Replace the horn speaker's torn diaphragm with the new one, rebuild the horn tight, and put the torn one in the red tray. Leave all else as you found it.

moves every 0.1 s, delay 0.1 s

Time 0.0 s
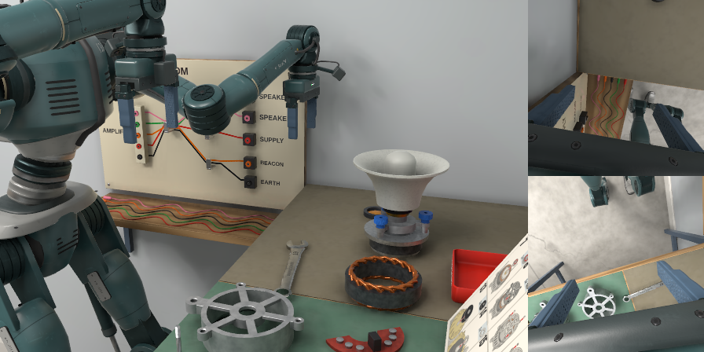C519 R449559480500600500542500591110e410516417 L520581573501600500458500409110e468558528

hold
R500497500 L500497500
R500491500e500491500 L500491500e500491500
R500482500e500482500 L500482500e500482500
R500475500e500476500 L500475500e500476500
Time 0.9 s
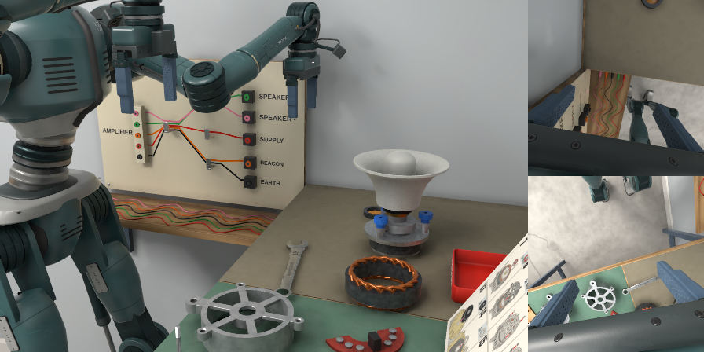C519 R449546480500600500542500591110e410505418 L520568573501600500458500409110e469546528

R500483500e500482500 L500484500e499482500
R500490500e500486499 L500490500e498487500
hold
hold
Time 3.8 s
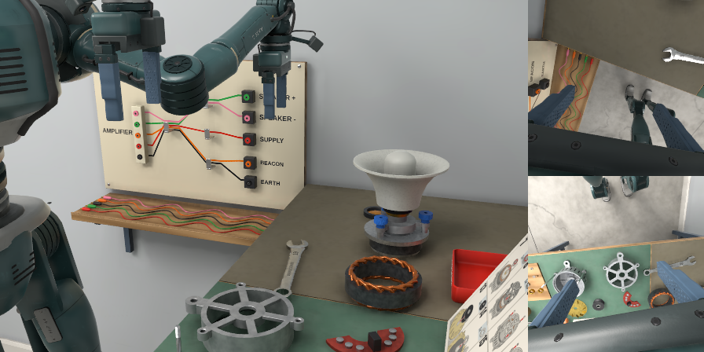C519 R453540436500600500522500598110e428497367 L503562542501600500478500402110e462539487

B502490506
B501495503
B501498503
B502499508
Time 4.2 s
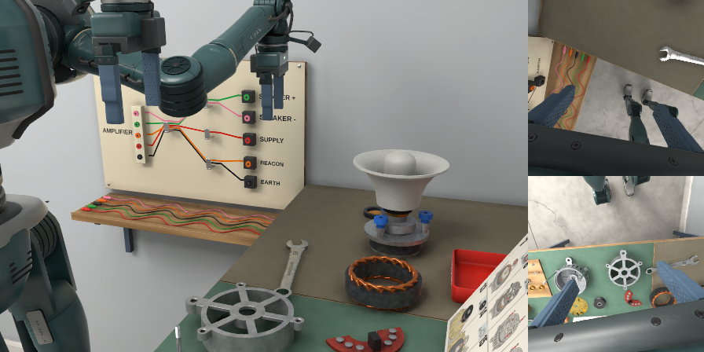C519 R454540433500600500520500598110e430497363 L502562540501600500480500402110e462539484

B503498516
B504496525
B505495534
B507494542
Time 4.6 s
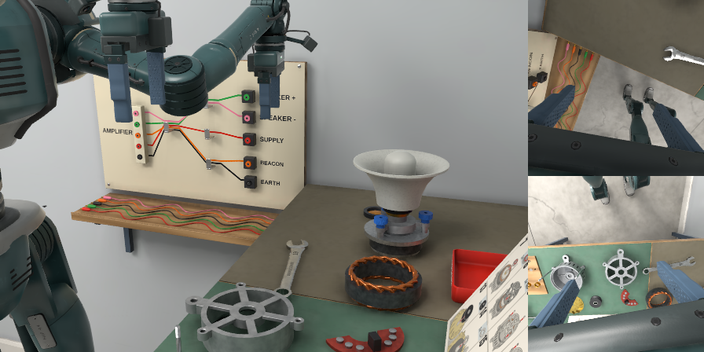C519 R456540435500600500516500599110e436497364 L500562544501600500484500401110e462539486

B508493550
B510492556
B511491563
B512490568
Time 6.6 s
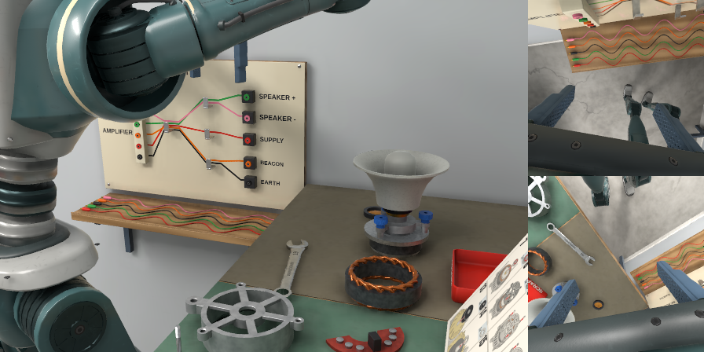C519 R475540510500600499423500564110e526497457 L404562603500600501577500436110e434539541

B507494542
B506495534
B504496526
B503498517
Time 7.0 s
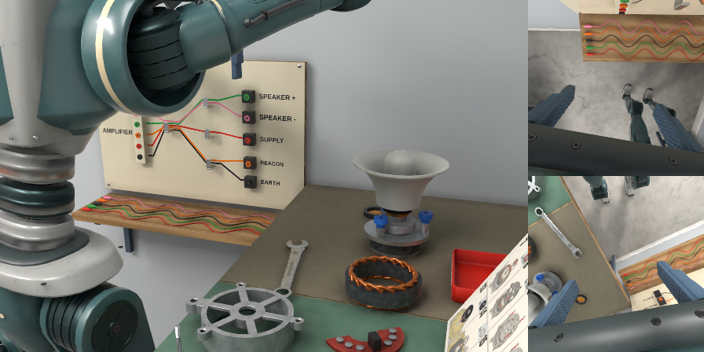C519 R472540520500600500415500553110e529497473 L389562603500600501585500447110e427539545

B501499508
hold
hold
hold
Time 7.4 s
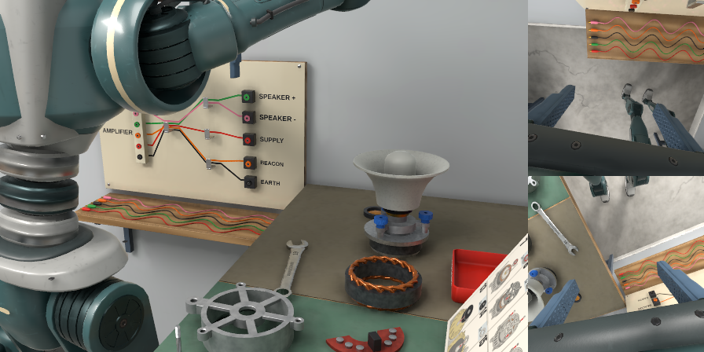C519 R471540522500600500414500551110e530497477 L385562602500600501586500449110e426539546

hold
R508503498500522500460
R518505496500544500500
R526507494500555500500
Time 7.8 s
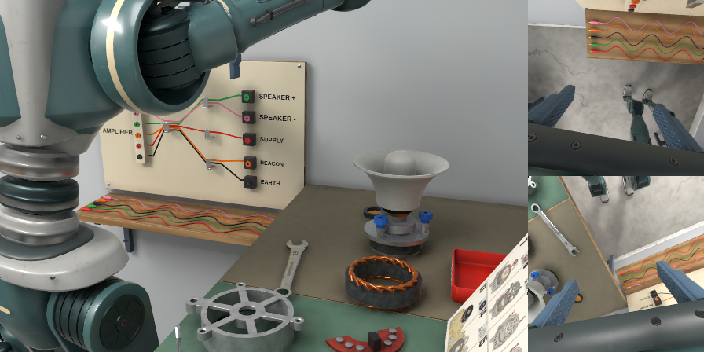C519 R472540522500600500419500559105e530497476 L385562602500600501586500449110e426539546

R530509492500555500500e512498471
R532510492500555500500
R533509492500555500500
R533510492500555500500
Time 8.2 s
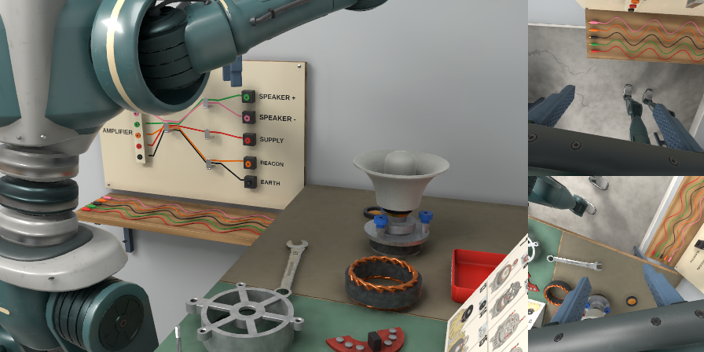C519 R484544519500600500485500599070e535497465 L386562602500600501586500449110e426539546

R534510492500555500500
R534510491500555500500e507504471
R533510491500555500500e505503473
R533509492500555499500e504504476
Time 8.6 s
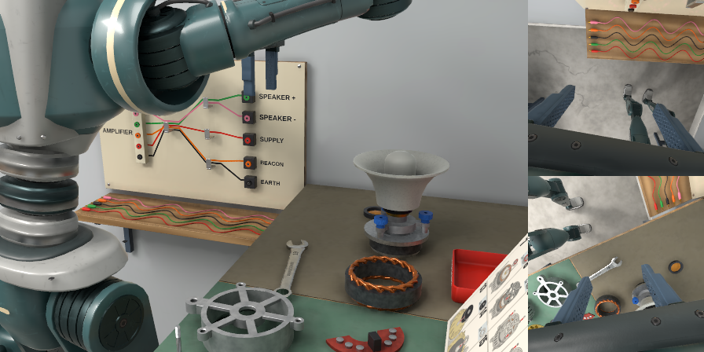C519 R497548515499600500559501581070e539499453 L386562602500600501586500449110e426539546

R534510492500555499500e504507477
R534510492500555500500e503508478
R534510492500556500500e503509478
R533510492500555500500e501506482
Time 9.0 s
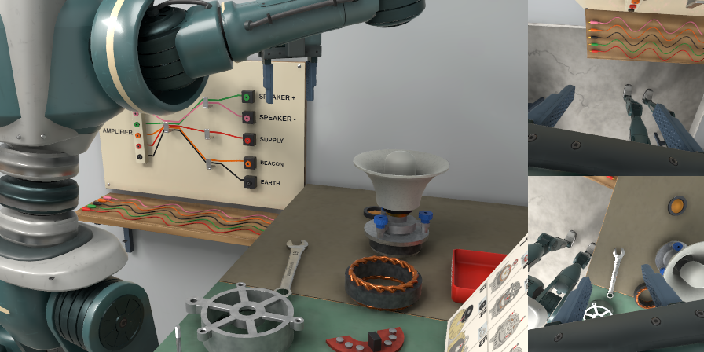C519 R511552512500600500599500514070e541502443 L385562602500600501586500449110e426539546

R533510491500555500500
R534510491500555500500
R534510491500555499500
R533510492500555499500
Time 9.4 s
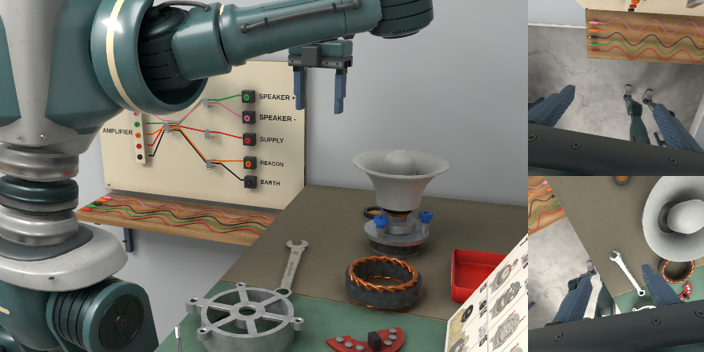C519 R525556508499600500580501440070e541505435 L385562602500600501586500449110e426539546

R533510492500555500500
R533510492500555500500e499503490
R534510492500555500500e499502492
R533509492500554500500e499502492
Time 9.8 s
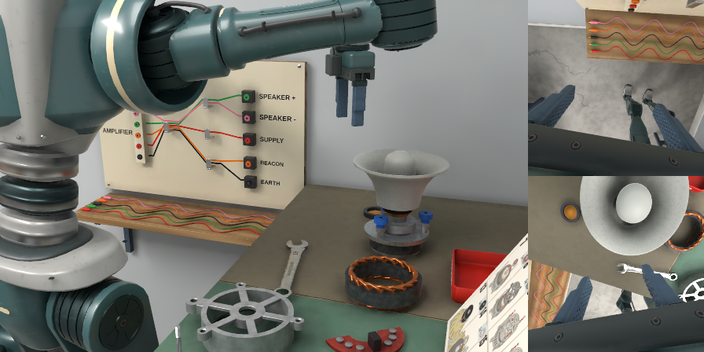C519 R539561505500600500513500401070e541508430 L386562602500600501586500449110e426539546

R533510491500554500500
R533510492500555500500
R532510492500556500500
R528508493500555500500
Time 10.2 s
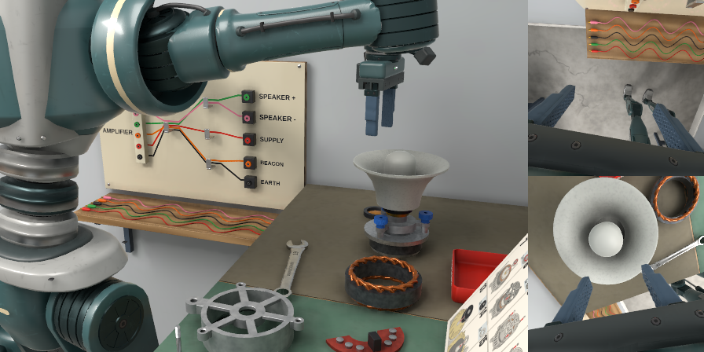C519 R553565502499600500440500420070e541510428 L386562602500600501586500449110e426539546

R522506494500551499500
R513503497500533499500
R505501499500513500500
R501500500500502500500
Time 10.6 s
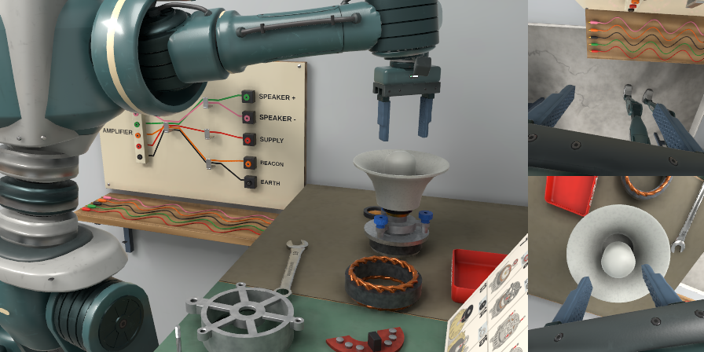C519 R562567499500600500403500475070e541511427 L386562602500600501586500449110e426539546

hold
R499502500
R497512498500498500500
R495524497
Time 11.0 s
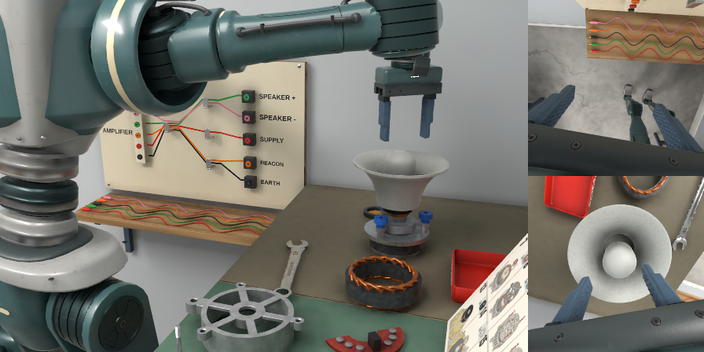C519 R562568499500600500403500477070e541511427 L385562602500600501586500449110e426539546

R496531497500498500500e500503498
R498533499
R500526500
R500518500
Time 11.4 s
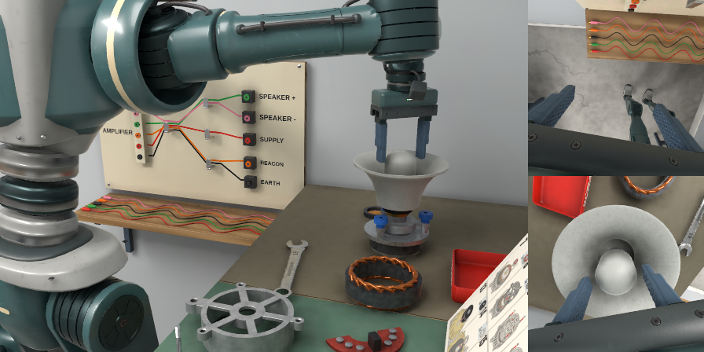C519 R561579498500600500403500475070e541513427 L386562602500600501586500449110e426539546

R500509500
R500505500500500500484
hold
hold
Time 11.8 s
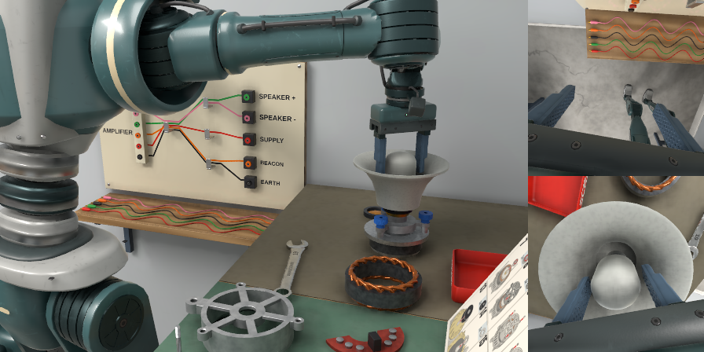C519 R561584498500600500403500475070e541514428 L385562602500600501586500449110e426539546

hold
R500499500500496500500
R500499500500475500500
R500499500500452500496
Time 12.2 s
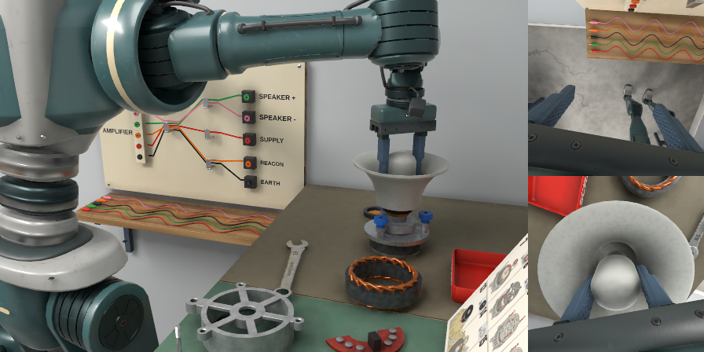C519 R561584498500600500404500473057e541514428 L386562602500600501586500449110e426539546

R500499500500439500500
R500499500500437499500
R500499500499438499500e500498501
R500499500499437500500
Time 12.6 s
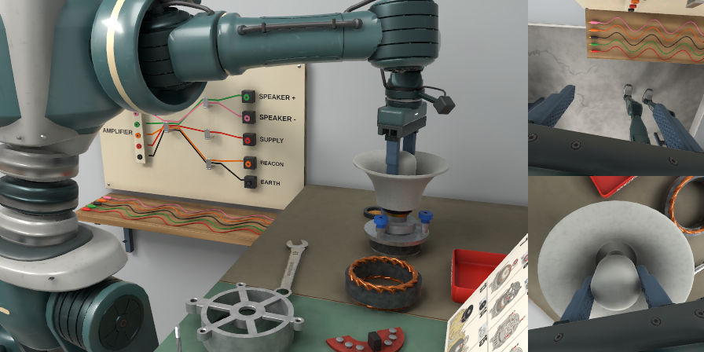C519 R561584498500600500449500414057e541515427 L386562602500600501586500449110e426539546

R500499500500436500500
R500499500500437500500
R500499500499437500500e500498502
R500499500499437499500
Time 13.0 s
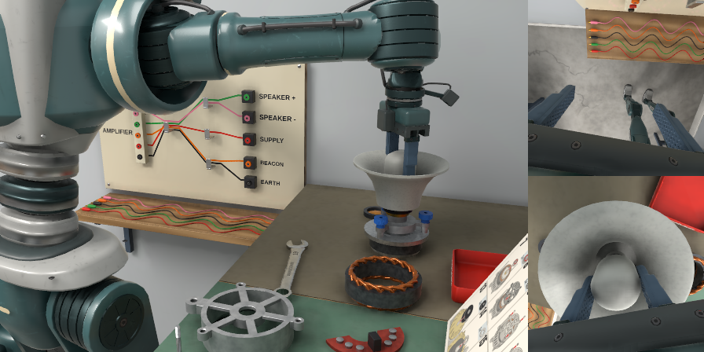C519 R561584498500600500536500407057e541515427 L386562602500600501586500449110e426539546

R500499500500437499500
R500499500499437499500
R500499500499436499500
R500499500499437499500e500498501
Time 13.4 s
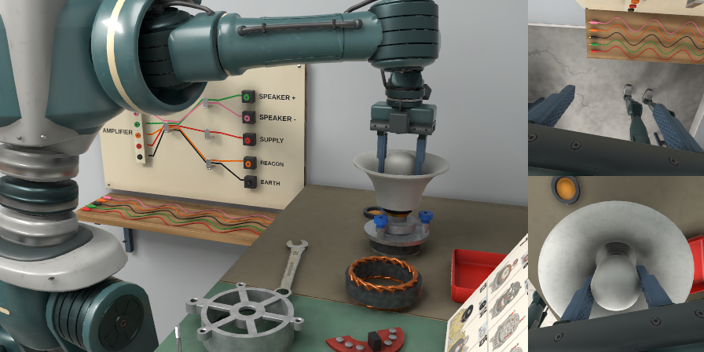C519 R561584498500600500595500469057e541515427 L386562602500600501586500449110e426539546

R500499500500436499500
R500499500500437499500
R500499500500437499500
R500499500500437499500
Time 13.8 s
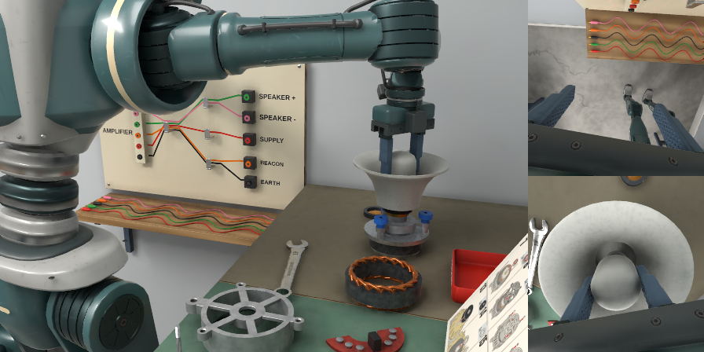C519 R561584498499600500583501556057e541515427 L386562602500600501586500449110e426539546

R500499500500437499500e500499501
R500499500500437499500
R500499500500437499500
R500499500500437500500
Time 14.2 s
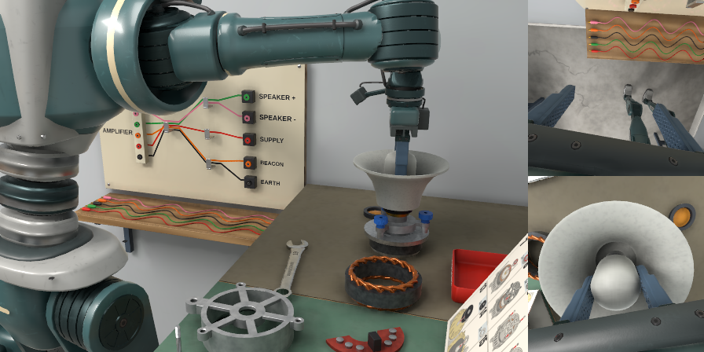C519 R561584498500600500508500600057e541515427 L386562602500600501586500449110e426539546

R500499500500436500500e500499501
R500499500500441500500
R500499500500462500500
R500499500500485500500
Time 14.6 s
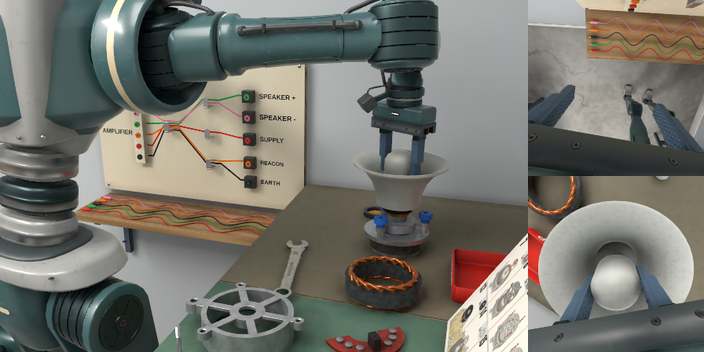C519 R561584498500600500428500570057e541515427 L386562602500600501586500449110e426539546

hold
hold
hold
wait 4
R500499500500525500510
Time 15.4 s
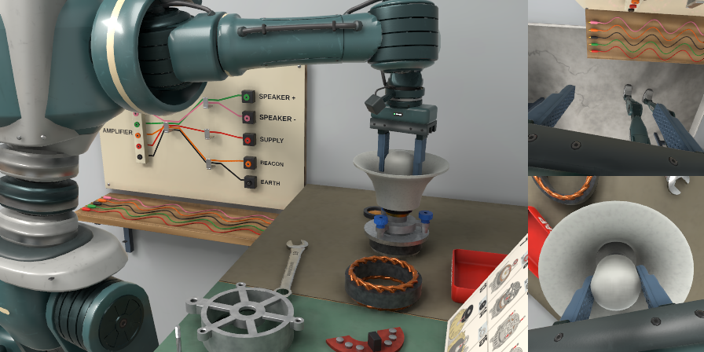C519 R561584498500600500420500560057e541515427 L386562602500600501586500449110e426539546

R500499500500550500509
R500499499500563500500e500498501
R500500499500563500500
R499500500501563500500
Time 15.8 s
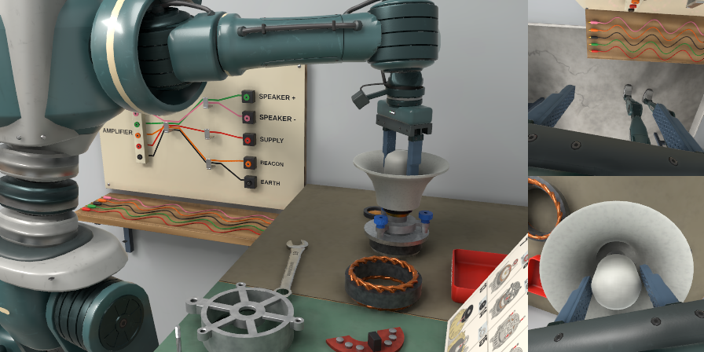C519 R561584498500600500474500597066e541515427 L385562602500600501586500449110e426539546

R499500500500563500500
R500500500500563500500e500497502
R500500500500563500500
R500500500501563500500
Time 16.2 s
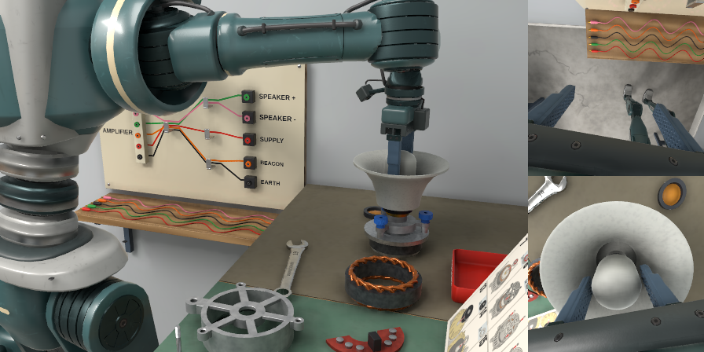C519 R561584498500600500560500580066e541515427 L386562602500600501586500449110e426539546

R500500500501563500500
R500500500500564500500
R500500500500563500500e500498501
R500500500500562500500
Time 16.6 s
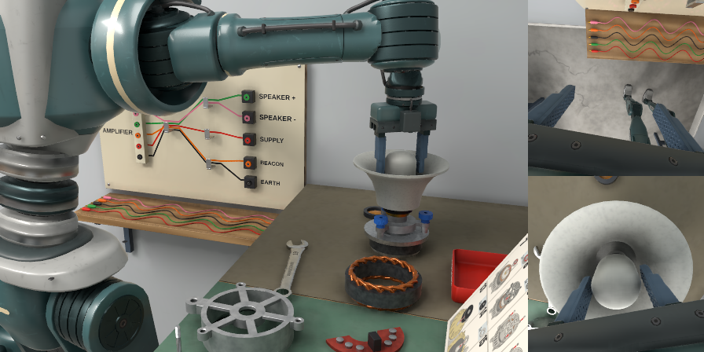C519 R561584498500600500600500503066e541515427 L386562602500600501586500449110e426539546

R500500500501563500500
R500500500500563500500
R500500500500564500500e500497502
R500500500500564500500
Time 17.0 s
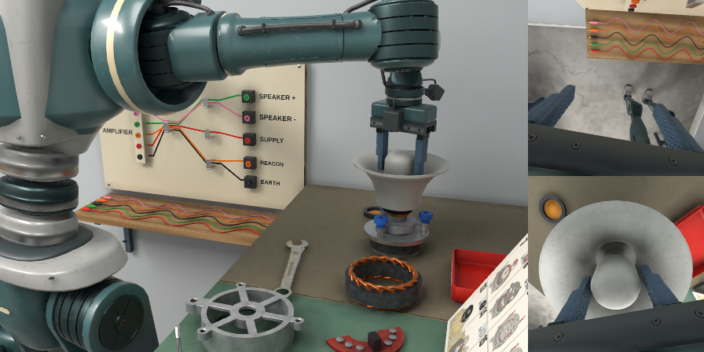C519 R561584498500600500565500424066e541515427 L386562602500600501586500449110e426539546

R500500500501563500500
R500500500500563500500
R500500500500564500500
R500500500500563500500e500498501
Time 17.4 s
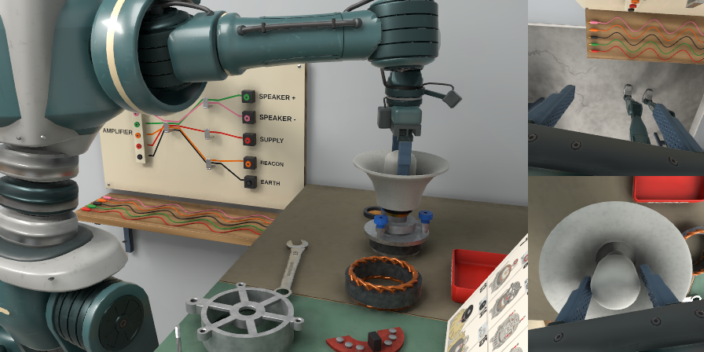C519 R561584498500600500481500402066e541515427 L386562602500600501586500449110e426539546

R500500500500563500500
R500500500500562500500
R500500500500555500488
R500500500500514500500
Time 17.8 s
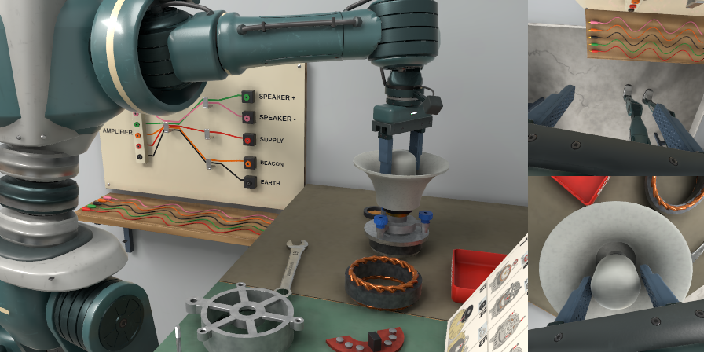C519 R561584498500600500412500453066e541514428 L385562602500600501586500449110e426539546

R500500500500468500500e500498501
R500500500500442500500
R500500500500437500500
R500500500500437500496
